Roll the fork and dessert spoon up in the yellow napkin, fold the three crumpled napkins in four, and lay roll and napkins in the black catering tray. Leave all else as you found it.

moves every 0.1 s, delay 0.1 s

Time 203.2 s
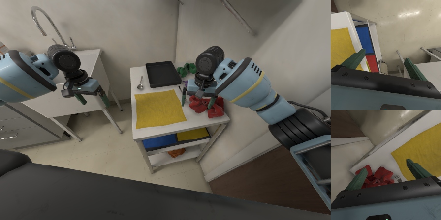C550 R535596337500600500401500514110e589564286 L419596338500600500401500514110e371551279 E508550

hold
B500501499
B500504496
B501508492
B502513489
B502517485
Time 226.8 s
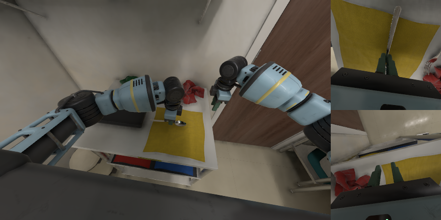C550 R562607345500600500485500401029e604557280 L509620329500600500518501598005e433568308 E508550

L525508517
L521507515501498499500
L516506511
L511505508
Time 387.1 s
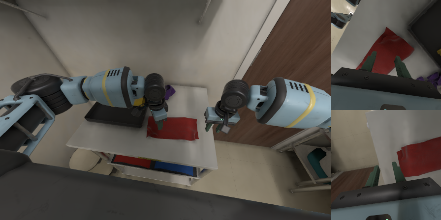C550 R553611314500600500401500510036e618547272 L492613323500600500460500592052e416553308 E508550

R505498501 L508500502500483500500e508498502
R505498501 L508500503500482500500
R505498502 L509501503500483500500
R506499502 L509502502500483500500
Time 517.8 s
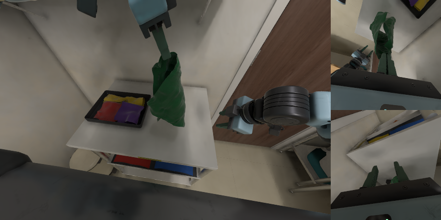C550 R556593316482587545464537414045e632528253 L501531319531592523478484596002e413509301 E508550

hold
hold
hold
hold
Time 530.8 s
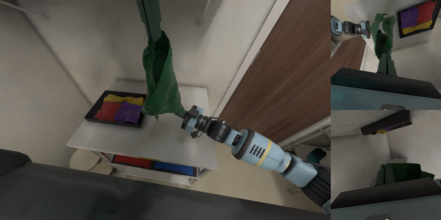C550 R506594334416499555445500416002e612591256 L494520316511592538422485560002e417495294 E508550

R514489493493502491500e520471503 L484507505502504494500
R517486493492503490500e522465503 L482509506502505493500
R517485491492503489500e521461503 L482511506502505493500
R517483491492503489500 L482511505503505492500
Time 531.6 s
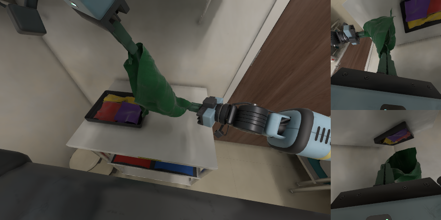C550 R519581327427537557438499422002e628560258 L480528320535584541429496570002e392512291 E508550

R506480493491504488500 L488512503503506493500
R503479493492504489500 L490513502503505493500
R501479493492504490500 L492514502503505493500
R501477494491504490500 L492514502503506494500
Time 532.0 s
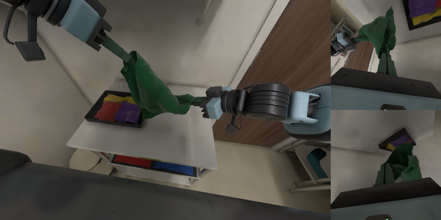C550 R522573323438555556433500425002e627545261 L475534321548578541435500576002e381521287 E508550

R501476494491504489500 L492514501503506494500
R501475494491505489500 L492515501503506494500
R500475493491505489500 L492515501503506495500e481514482
R500474493491505490500 L492515501503506495500
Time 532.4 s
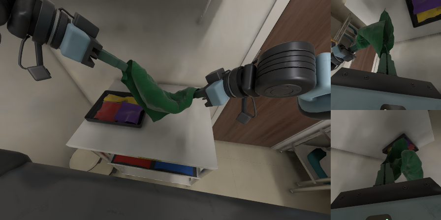C550 R522562320452572551429502430002e623532266 L472541321558571540442502582002e373530280 E508550

R500473494492505490500e480466508 L493516500504506494500
R499473494492505489500 L494517500504506494500
R498471494491505489500 L494516500503506494500
R497470494491505490500 L494516499503506494500
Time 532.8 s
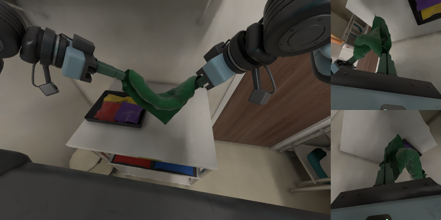C550 R522550317468584543424505435002e614518270 L469547321567564538450501587002e366536272 E508550

R497470494491505490500 L496517499503506495500
R496469494492504489500 L497518499503506495500
R495469494492504490500e470471502 L497518499503506495500
R494472495493504491500 L498516498503505495500
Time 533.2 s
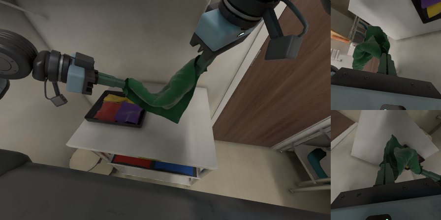C550 R520537314485593533421509439002e602505272 L467555321576556534458501591002e361541265 E508550

R495477496494504492500 L499513498503504496500
R497483497496503495500 L500510498502503497500
R498489499498502497500 L500506499501502498500
hold
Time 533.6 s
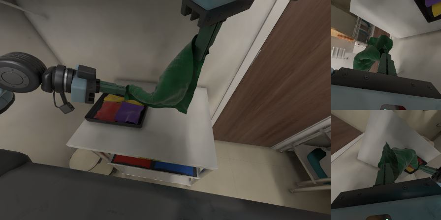C550 R518527312496596526419512442002e592497273 L467560320580550532463500593002e360543260 E508550

hold
R500500500500500500500
hold
hold
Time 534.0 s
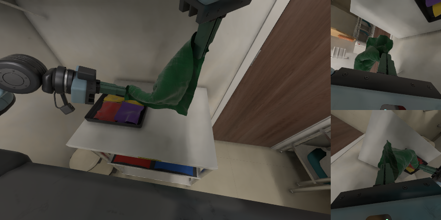C550 R518527312497597525419512442002e590496273 L467560320581550532464500593002e359543260 E508550

hold
hold
hold
hold
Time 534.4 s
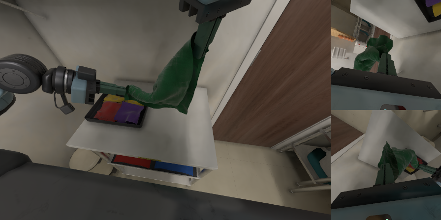C550 R518527312497597525419512442002e590496273 L467560320581550532464500593002e359543260 E508550

hold
hold
hold
hold
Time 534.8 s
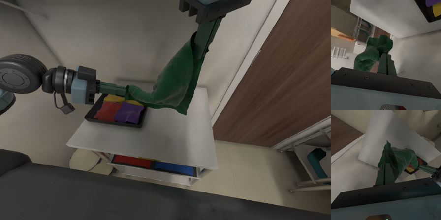C550 R518527312497597525419512442002e590496273 L467560320581550532464500593002e359543260 E508550

hold
hold
L499499500500500500510
L497498499500500500521
L496497499
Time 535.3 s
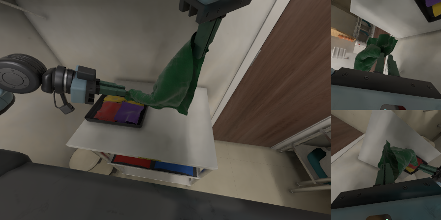C550 R518527312497597525419512442002e590496273 L466560320581550532464500593018e359543260 E508550

L496497498500500500508
L497499497501500498500
L500502496502500495500
L504507494503500492500
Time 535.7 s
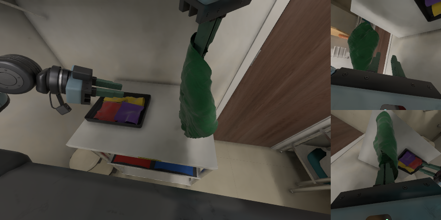C550 R518527312497597525419512442002e590496273 L465559319582548532464500593031e358543257 E508550

L506511493503500491503
L508514493503500492500
L509516493503500493500
L509514494502500495500
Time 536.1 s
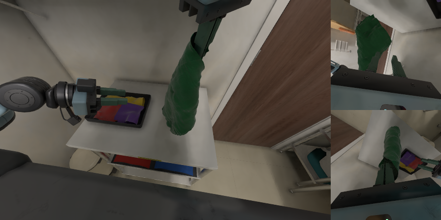C550 R518527312497597525419512442002e590496273 L468564316587536534464500593034e357544254 E508550

L507511496502500497500
hold
L501502499
hold
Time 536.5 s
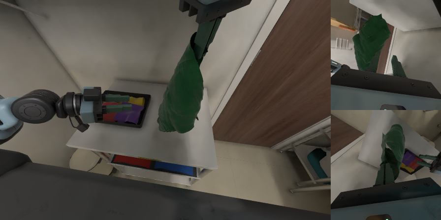C550 R518527312497597525419512442002e590496273 L471568315588531535464500593034e357546254 E508550

hold
hold
hold
hold
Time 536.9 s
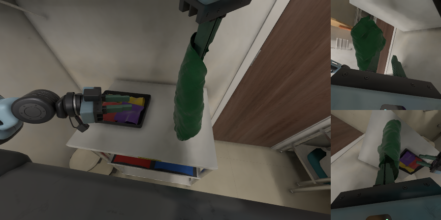C550 R518527312497597525419512442002e590496273 L471568315588532535464500593034e357546254 E508550

hold
hold
hold
hold
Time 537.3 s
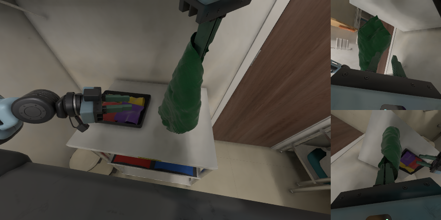C550 R518527312497597525419512442002e590496273 L471568315588532535464500593034e357546254 E508550

hold
hold
hold
hold
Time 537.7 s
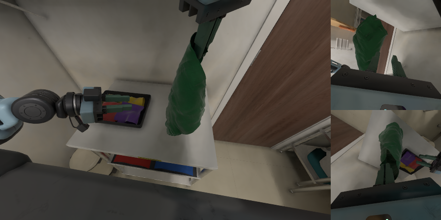C550 R518527312497597525419512442002e590496273 L471568315588532535464499593034e357546254 E508550

hold
hold
hold
hold
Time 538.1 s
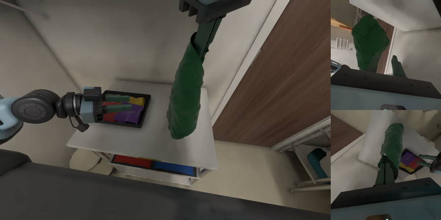C550 R518527312497597525419512442002e590496273 L471568315588532535464499593034e357546254 E508550

hold
hold
hold
hold
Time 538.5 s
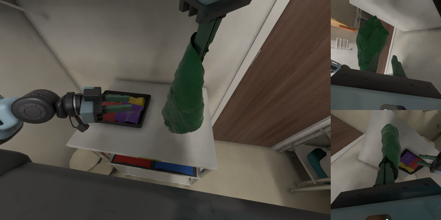C550 R518527312497597525419512442002e590496273 L471568315588532535464499593034e357546254 E508550

hold
hold
hold
hold
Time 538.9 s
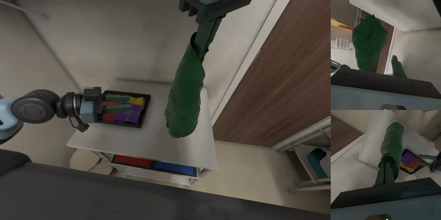C550 R518527312497597525419512442002e590496273 L471568315588532535464499593034e357546254 E508550

hold
hold
hold
hold
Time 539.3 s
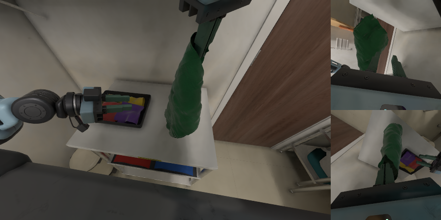C550 R518527312497597525419512442002e590496273 L471568315588532535464499593034e357546254 E508550

hold
hold
hold
hold
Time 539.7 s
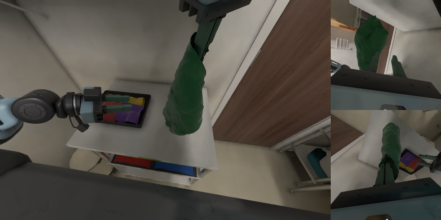C550 R518527312497597525419512442002e590496273 L471568315588532535464499593034e357546254 E508550

hold
hold
hold
hold
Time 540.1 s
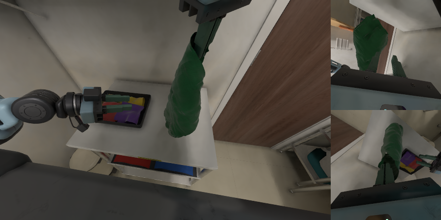C550 R518527312497597525419512442002e590496273 L471568315588532535464499593034e357546254 E508550

hold
hold
hold
hold
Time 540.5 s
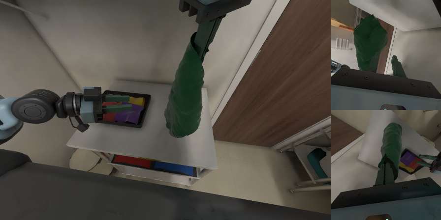C550 R518527312497597525419512442002e590496273 L471568315588532535464499593034e357546254 E508550

hold
hold
hold
hold
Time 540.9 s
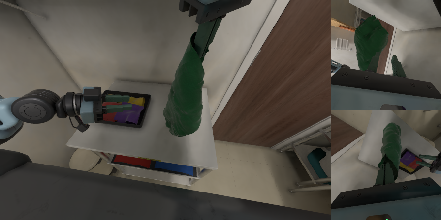C550 R518527312497597525419512442002e590496273 L471568315588532535464499593034e357546254 E508550

hold
hold
hold
hold
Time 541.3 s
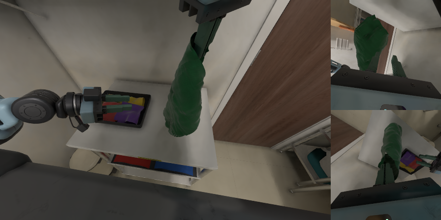C550 R518527312497597525419512442002e590496273 L471568315588532535464499593034e357546254 E508550

hold
hold
hold
hold
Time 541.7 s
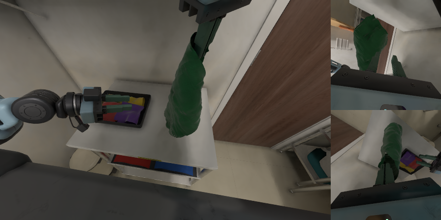C550 R518527312497597525419512442002e590496273 L471568315588532535464499593034e357546254 E508550

hold
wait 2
R500500499499502501500
R500500499499504502500
R500500499498507503500
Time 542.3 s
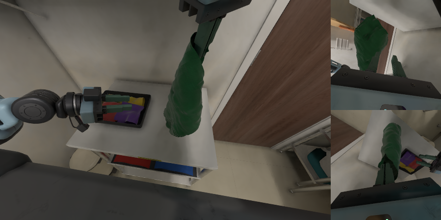C550 R518527312496597525419512443002e590496273 L471568315588532535464499593034e357546254 E508550

R500501499497509504500
R499501499496511505500
R499501498496512505500
R499501498496512505500
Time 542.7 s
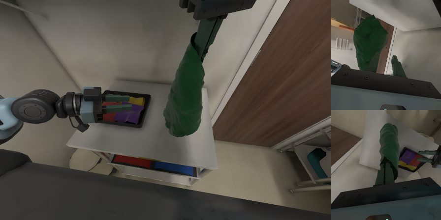C550 R518527312494597522411505454002e591496273 L471568315588532535464499593034e357546254 E508550

R498501498495512506500e503499498
R498501498495513506500
R499501498496513506500
R499502498496512506500
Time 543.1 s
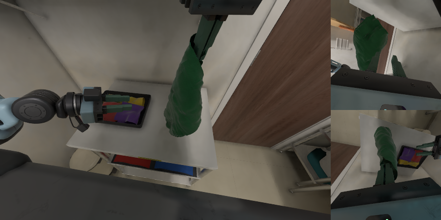C550 R517528311489598516404494471002e592496273 L471568315588531535464499593034e357546254 E508550

R499501499496512506500
R498501499495512506500
R498501499495512506500
R499501499496513505500
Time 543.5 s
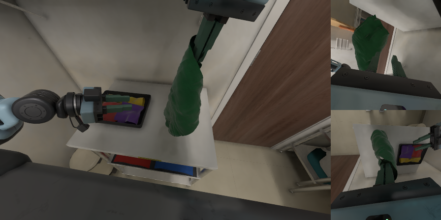C550 R517528310484598513402486488002e594498272 L471568315588532535464500593034e357546254 E508550

R499501498496513505500
R499501498496512506500
R499502499496512506500
R499501500494512506500e504501498
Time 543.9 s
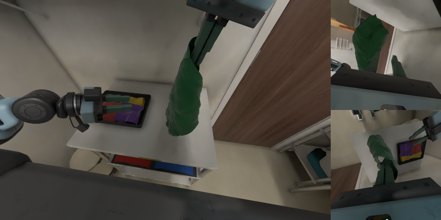C550 R516529310477597510403476510002e596499272 L471568315588532535464499593034e357546254 E508550

R498501499493510505500
R498501498491509505500 L500500500500500499500
R498501498489508505500
R499502498489507506500
